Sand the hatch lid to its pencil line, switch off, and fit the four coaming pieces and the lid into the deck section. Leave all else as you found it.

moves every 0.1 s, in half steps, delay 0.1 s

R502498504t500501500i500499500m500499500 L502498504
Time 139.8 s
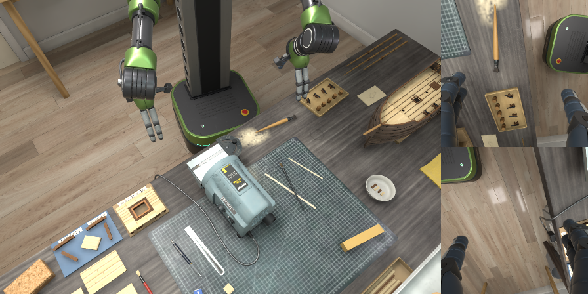C559 R451695392500600500537500407126t500425646i512574647m488574647e454612458 L564695432500600500463500593126t500575645i512426647m488426647e561610497

R508502508498500496500t500509500i500491500m500491500 L504490492494500500500
R515508515497500488500t500512500i500488500m500488500 L509478474484498497500
R529514525493502474500t500511500i500489500m500489500 L526458451470494496500
R542520538488502461500t500510499i500490499m500490499 L549438434456490494500
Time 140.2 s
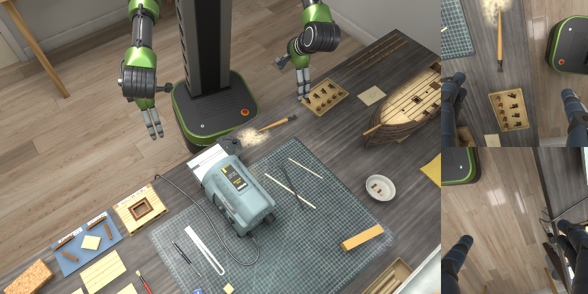C559 R453697393505600499537497407109t500436646i512562647m488562647e453614460 L565693428501600494462506592126t500575645i512426647m488426647e561611498

R558518549482502451500t500511500i500489500m500489500 L587424436450482491500
R569512560479502443500t500511500i500489500m500489500 L625416448450476491500
R575498564477502437500t500512500i500488500m500488500 L658422472456468490500
R579482566473500435500t500511500i500489500m500489500 L676432497464464490500
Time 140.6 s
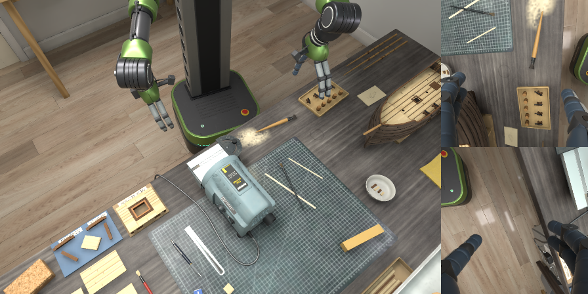C559 R463699400533594489533478408084t500449646i512550647m488550647e451623475 L581681418507595470453530583126t500575645i512426647m488426647e566616505

R575466566471500436500t500511500i500489500m500489500 L685446519472462491500
R571452566471500440500t500511500i500488500m500488500 L688458540480462493500
R561444563473500447500t500512500i500488500m500488500 L681468555486462493500
R551442555474498453500t500512500i500488500m500488500 L671478567490464495500
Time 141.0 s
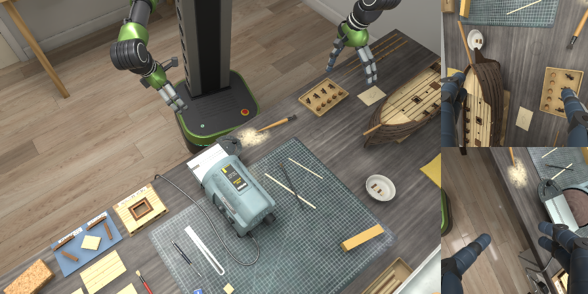C559 R474693410560576476522456413058t500462646i512537647m488537647e450630493 L610674422518590460439542567126t500575645i512426647m488426647e575618511

R540448546480498463500t500512500i500488500m500488500 L651486572494468496500
R528458535483498471500t500513500i500488500m500488500 L629490569496472498500
R519472525489500481500t500505499i500496499m500496499 L603494559498476498500
R509484514t500515495i500488497m500488497 L578496548498480498500
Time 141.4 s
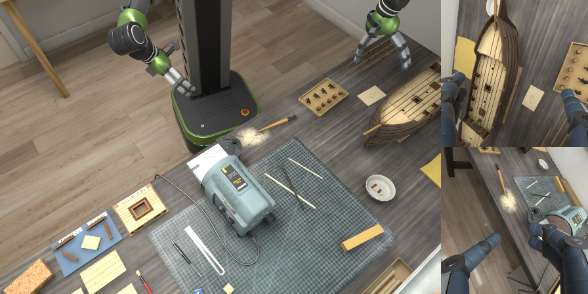C559 R480686416572562470514444418032t500475646i512524647m488524647e450632504 L632672432525589461429544555126t500575645i512426647m488426647e582618516

R504492506t500504499i500497499m500497499 L550496535
Rt500513497i500490498m500490498 L527498521
Rt500496502i500501501m500501501
Rt500504500i500496500m500496500
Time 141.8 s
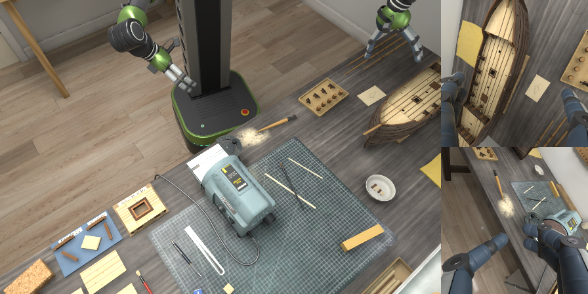C559 R481685416573560469513443419015t500485643i512517645m488517645e450632505 L639672436528588462427545551126t500575645i512426647m488426647e584618518

Rt500494503i500503502m500503502
Rt500496501
Rt500495501i500503501m500503501
hold
hold
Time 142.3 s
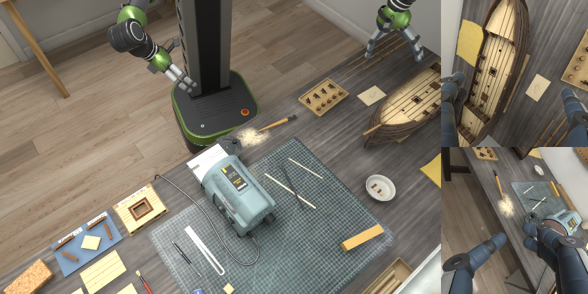C559 R481685416573560469512443419025t500478645i512520647m488520647e450632505 L639672436528588462427545551126t500575645i512426647m488426647e584618518

L498496504
R500498504
hold
hold
hold
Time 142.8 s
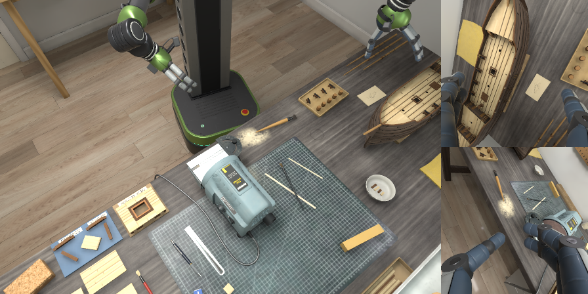C559 R481685417573560469512443419025t500478645i512520647m488520647e450632505 L639672437528588462427545551126t500575645i512426647m488426647e584618518

hold
B501498501
B505493503
B510485505
B514478508
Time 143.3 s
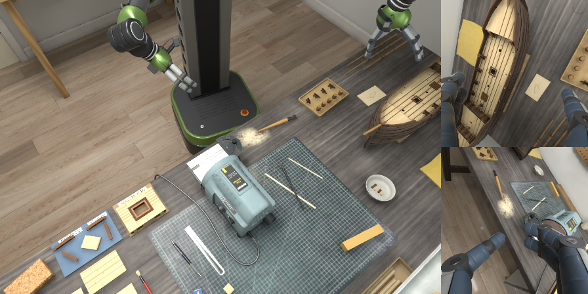C559 R481684414574560469513443419025t500478645i512520647m488520647e449632502 L638672436528588462426545550126t500575645i512426647m488426647e582618516

B519470510
B524464513
B528458515
R496500500 B530453517
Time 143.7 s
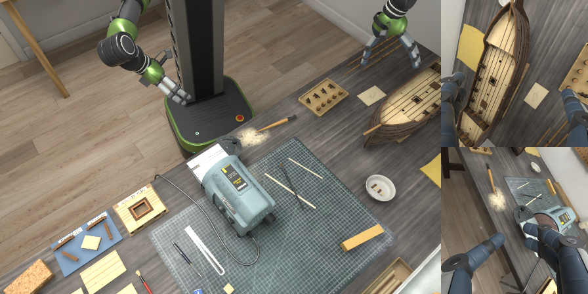C559 R476685399575560472516443419025t500478645i512520647m488520647e441632486 L632672426530588464425545548126t500575645i512426647m488426647e574618504

B533449519
B536445520
B539443521
B540441522
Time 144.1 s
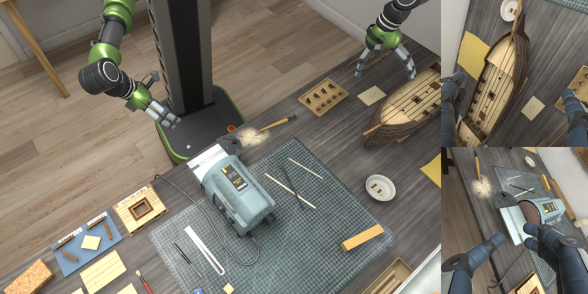C559 R469684376576560477521443420025t500478645i512520647m488520647e430632460 L624672412532588465422545543126t500575645i512426647m488426647e561618487

B540440522
B540439522
B539440521
B538443521
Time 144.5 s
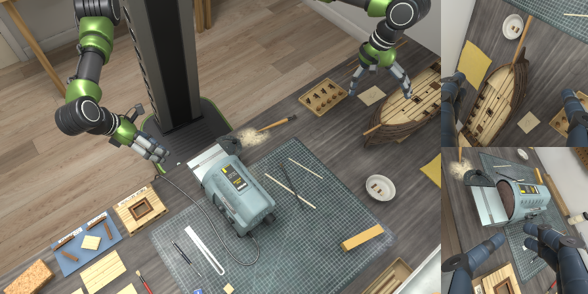C559 R464685348578560482526443422025t500478645i512520647m488520647e419632431 L616672394534588468419545538126t500575645i512426647m488426647e549618466

B536446520
B534449519
B530454517
B527459515
